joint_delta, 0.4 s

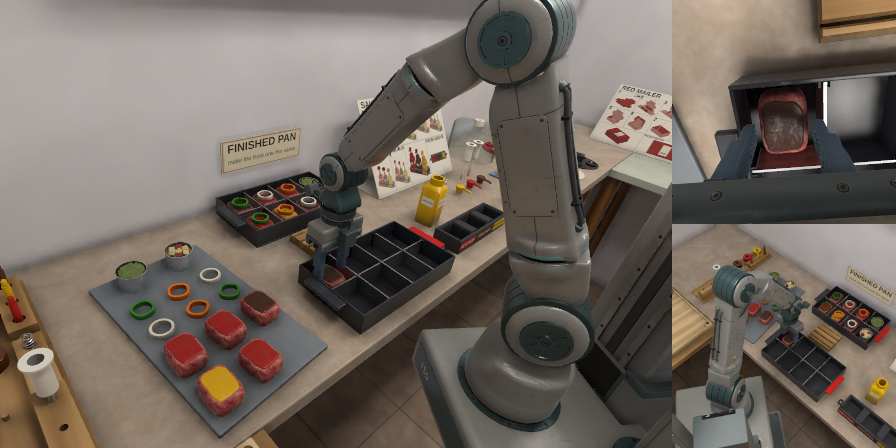R joints 32 19 -17 127 9 35 0, 323 -283 55, 0 0 -100, -82 -57 0, 53. Torso joints 503. Base. Camera 473 369 578, -19 -83 -53, -98 15 12

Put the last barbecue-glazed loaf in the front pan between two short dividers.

R444462508455472581560518 B500500500
